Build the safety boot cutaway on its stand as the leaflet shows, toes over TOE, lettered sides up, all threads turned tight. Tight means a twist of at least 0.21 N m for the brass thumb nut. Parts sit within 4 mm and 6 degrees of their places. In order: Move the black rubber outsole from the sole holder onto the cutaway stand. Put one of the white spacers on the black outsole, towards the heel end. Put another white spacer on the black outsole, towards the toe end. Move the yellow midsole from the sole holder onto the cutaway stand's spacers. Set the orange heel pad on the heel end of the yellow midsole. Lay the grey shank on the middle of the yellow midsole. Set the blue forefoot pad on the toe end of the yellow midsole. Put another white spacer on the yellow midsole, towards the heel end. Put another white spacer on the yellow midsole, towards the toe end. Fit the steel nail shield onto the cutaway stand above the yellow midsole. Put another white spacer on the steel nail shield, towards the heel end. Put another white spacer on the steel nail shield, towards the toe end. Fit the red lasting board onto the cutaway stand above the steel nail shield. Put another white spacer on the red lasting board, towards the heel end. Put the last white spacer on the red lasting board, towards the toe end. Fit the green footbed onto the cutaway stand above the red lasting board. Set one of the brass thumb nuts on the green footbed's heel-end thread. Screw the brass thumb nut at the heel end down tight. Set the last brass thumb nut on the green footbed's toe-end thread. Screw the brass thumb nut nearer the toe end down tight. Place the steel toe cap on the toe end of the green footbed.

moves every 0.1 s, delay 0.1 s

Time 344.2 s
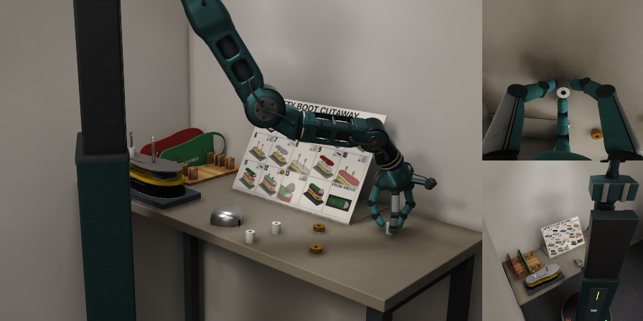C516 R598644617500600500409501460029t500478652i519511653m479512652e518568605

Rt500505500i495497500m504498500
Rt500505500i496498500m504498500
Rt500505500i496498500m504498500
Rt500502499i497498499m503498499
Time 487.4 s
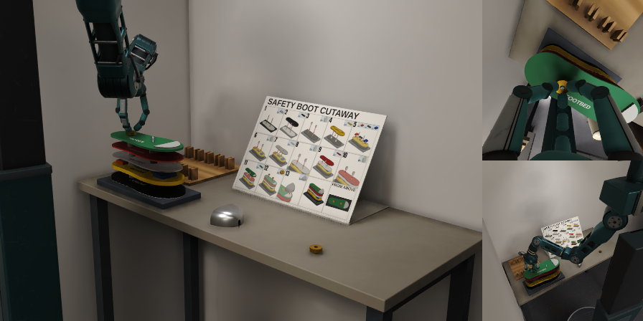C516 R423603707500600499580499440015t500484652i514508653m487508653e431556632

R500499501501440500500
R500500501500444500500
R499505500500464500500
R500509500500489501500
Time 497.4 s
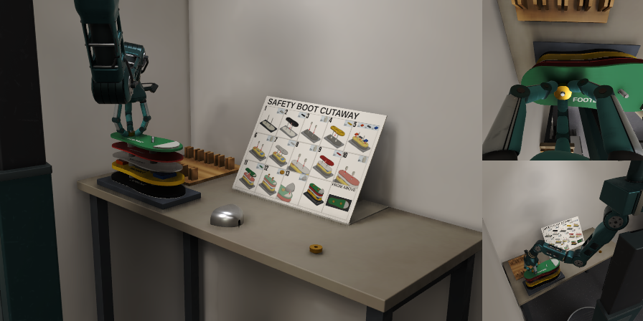C516 R424607708499600500530500404021t500482651i516509651m482510651e428560626

Ri466482474m535480473
R499500499500501500500i466482474m536480473
Ri466483473m536480472
Ri466483474m535480473
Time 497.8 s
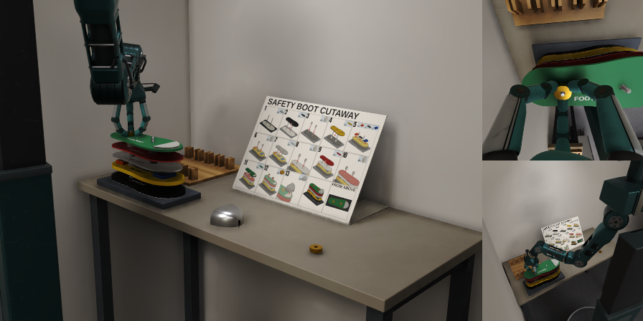C516 R424607708500600501521501402021t500482651i516509651m482510651e427560625

Rt500515493i481490489m520489489
Rt500501500i499500500m501500500
R499500499499488500500t500499500i501500500m499500500
R499501499499466500500t500499500i501500500m499501500
R499501499500448500500t500499499i501500499m499501499
R500501499500441500500t500499499i502501499m498501499
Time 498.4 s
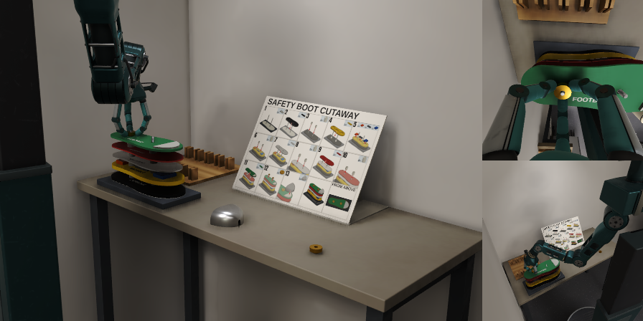C516 R424607708500600500540500408026t500479652i518510652m480511652e429559627

R500501500500440500500t500497500i503502500m497502500
R500501501500440500500t500497500m498501501
R500500500500453501500t500497500
R500500500500476501500
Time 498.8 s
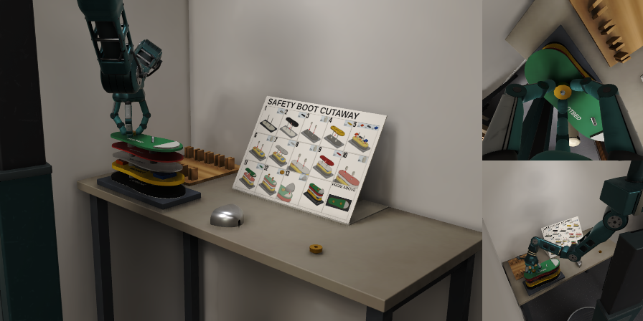C516 R423607708501600500595500468031t500477651i521512651m479512651e432554636

R500500500500493500500
Rt500501500
R501501500500500500500i499500500
hold
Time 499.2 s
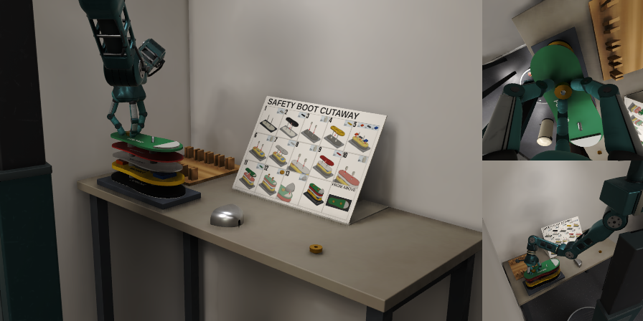C516 R423607708500600500599500489033t500475651i521512651m479512651e433551640

hold
R500500501t500502501i498499501m502499501
Ri498499501
Rt500503501i497498501m503498501
R500501500t500504500i496498500m504498500
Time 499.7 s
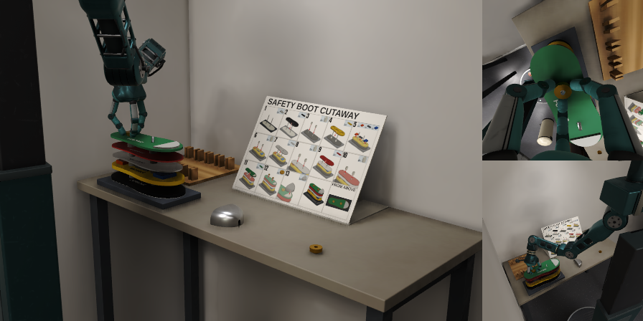C516 R423607708500600500599500489030t500477652i520512652m479512652e433551640

Rt500504500i496498500m501499500
Rt500505498i493496497m507496497
Rt500517491i478488487m522487487
Rt500527484i467481475m534480475
R500501500500506500500t500529482i464479471m536479471
R500501501500516500500m535480472
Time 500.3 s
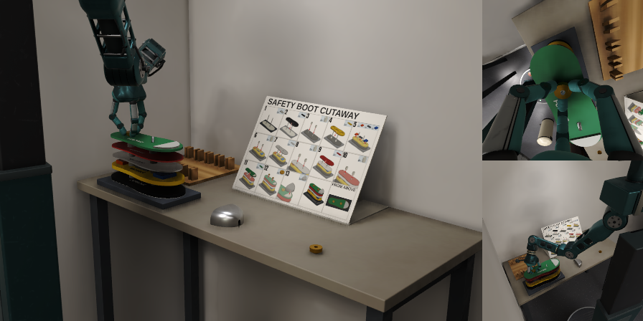C516 R423607708500600500599500489022t500481652i517510652m483510652e433551640

R500501501500524500500
R501501501500529500500t500527483i465480472m534480473
R501501501500532500500
R502500500500533500500
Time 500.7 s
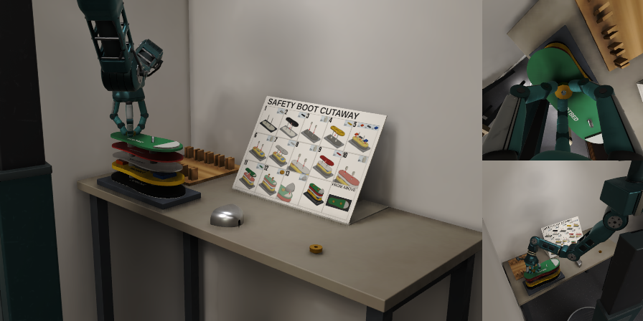C516 R423607708500600500594500467021t500482651i517510652m483510651e432554635

R502500500500533501500
R502501500500533501500
R502501500500533500500
R501501498500533500500
